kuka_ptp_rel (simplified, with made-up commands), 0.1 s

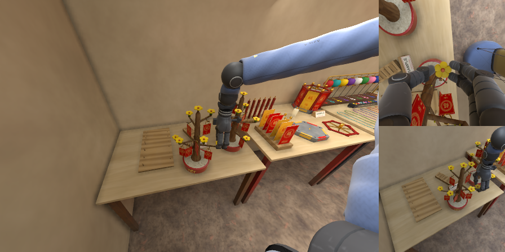R joints 130 49 -129 130 -69 15 -4, 589 -285 243, 0 0 -100, -98 20 0, 31, tips 0 -27 176, 15 26 178, -15 26 178. Torso joints 557. Base. Head -12 37. Camera 140 -24 727, 78 -16 -60, -21 -98 0

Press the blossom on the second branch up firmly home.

PTP_REL {A1 0.36, A2 -0.20, A3 -0.77, A4 -0.12, A5 0.59, A6 0.05, A7 -0.83}
GRIP(15.3)
